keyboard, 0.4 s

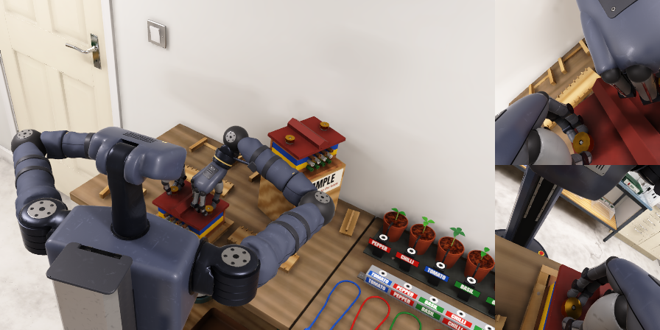R -42 1045 1152, 0 100 0, -75 0 -66, 21, tips 15 28 125, 24 65 126, 6 63 125, -10 40 65, -21 39 59. L -152 1046 1232, 0 100 0, -60 1 -80, 17, tips 14 -30 124, 24 -63 126, 6 -61 125, -9 -40 61, -21 -40 55. Base. Camera 1153, 4 61 79, 100 -7 0

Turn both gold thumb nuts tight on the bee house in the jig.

R> e7 x17 thumb 1 11 -4 index -1 -7 -2 middle 0 -6 -2 ring 0 0 -3 little 0 1 -3 L> e1 x15 thumb 0 4 2 index 0 -1 1 middle 0 -2 1 ring 0 -1 -3 little -1 -1 -3
